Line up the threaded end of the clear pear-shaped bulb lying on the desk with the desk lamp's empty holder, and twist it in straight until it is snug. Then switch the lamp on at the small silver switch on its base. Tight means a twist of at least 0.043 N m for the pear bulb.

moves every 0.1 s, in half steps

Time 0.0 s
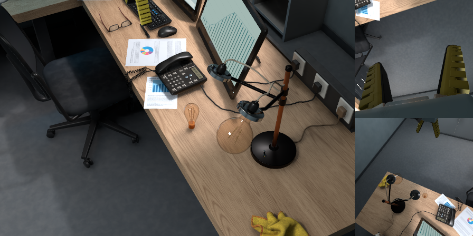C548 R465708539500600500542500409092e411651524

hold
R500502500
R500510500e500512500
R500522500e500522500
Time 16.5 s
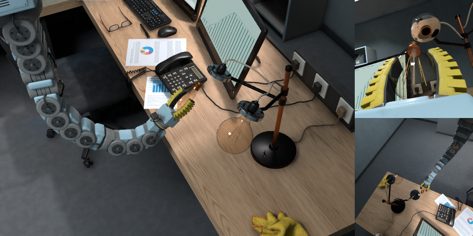C548 R500830577570437533542500409050e402851549

Re491524495
Re491528495
Re492530494
Re492530494
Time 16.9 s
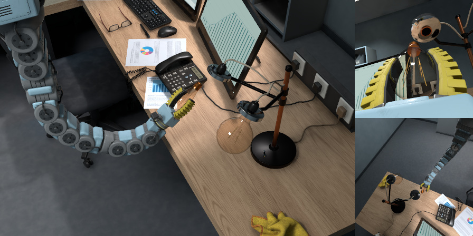C548 R500830577570437533542500409050e400857547

Re494530495
Re494528495
R500502500e496524495
R500500500e500518497
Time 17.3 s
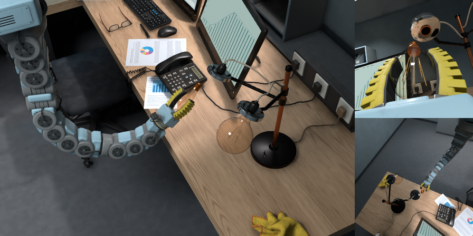C548 R500831577570437533542500409050e399863546

Re498512499
hold
hold
hold
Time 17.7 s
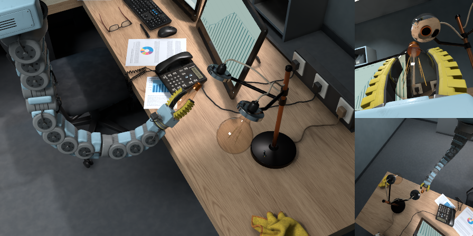C548 R500830577570437532542500409050e399864546

hold
R500500500494504498500
R506498499469528484500
R510496497444552472500
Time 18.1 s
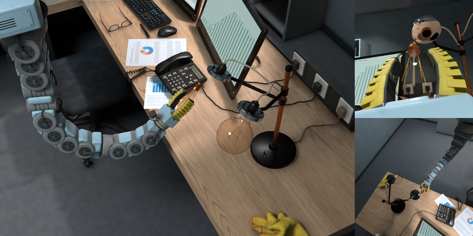C548 R501830577570436532527482406050e399864547

R515492497433564466500
R516492495431566462500
R518492496431568462500
R519490495433570463500
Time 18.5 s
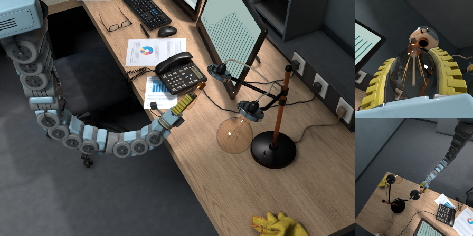C548 R505829576568433531470436429050e403865552

R519488495433570463500
R522488494431570465500
R525488494434570464500
R522490494434570464500
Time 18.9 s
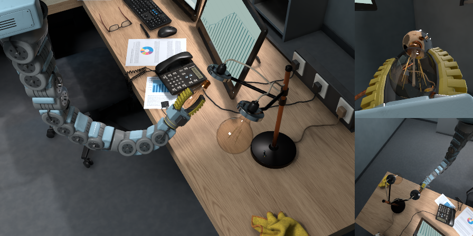C548 R510826574565430530428430494050e409864557

R522490494434572464500
R519490495436572466500
R519488495436574466500
R516490495436574466500
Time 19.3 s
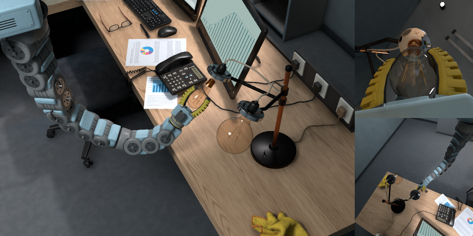C548 R514824573563428529431465564050e416862559

R516494495436574466500
R514496495440570469500
R507496498463544482500
hold
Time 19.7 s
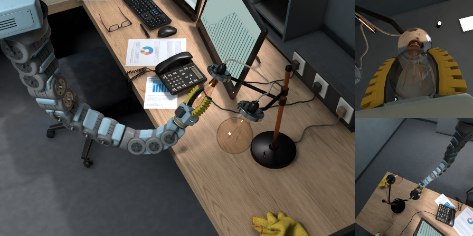C548 R516823573562427529461503592050e420860560

R497500500498502499500
hold
hold
R508498503502498494500
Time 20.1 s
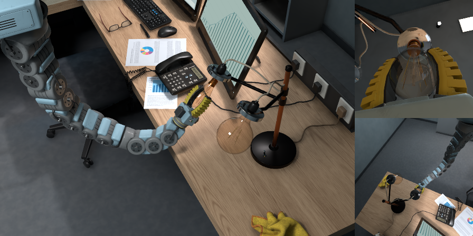C548 R516823573561426529461503592050e420860560

R514494505505498486500
R519492505507498485500
R515488507505498486500
R514492505506498489500
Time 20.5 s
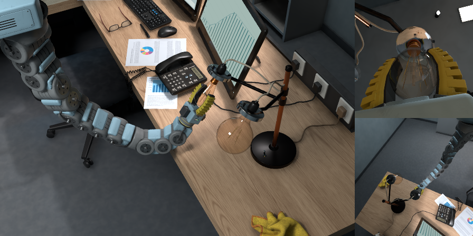C548 R519821574552418525460502592050e429858559

R512490507505500491500
R514490505502500491500
R509492505503500492500
R512488504503500492500
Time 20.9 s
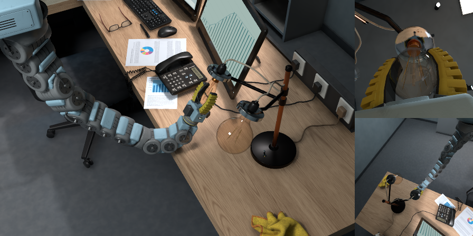C548 R521819575547414522461502592050e437855557

R511488506502500494500
R508490503501500496500
R505494504
R506494502
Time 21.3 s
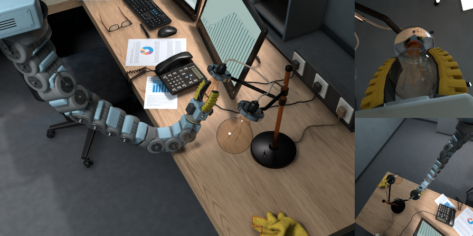C548 R523818576544413521461502592050e442853556

R505494504500498500500
R505492504
hold
hold
R503496502518464509500
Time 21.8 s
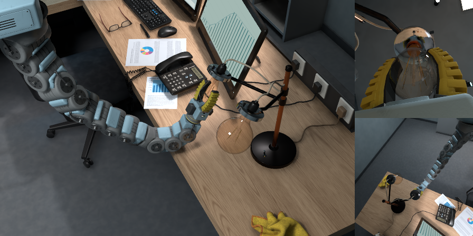C548 R523818576544413521460502592050e442852556

R502498501537426518500
R502498501543412520500e507490488
R502498501544412521500
R502498501544412521500e513484480
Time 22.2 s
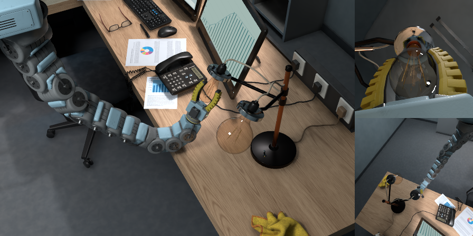C548 R523818576544413521418470549050e443851554

R502498501544412521500
R501498498543416520500e511488483
R500498500541418519500e501498498
R500498500540420521500e496504505
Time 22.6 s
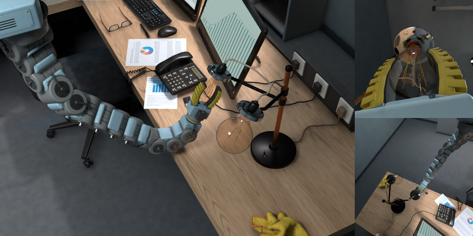C548 R523818576544413521415452478050e445848551

R500498500538422519500e500500500
R501498498540422521500e499500502
R501498498540420521500e498504503
R501498498540420521500e499502502
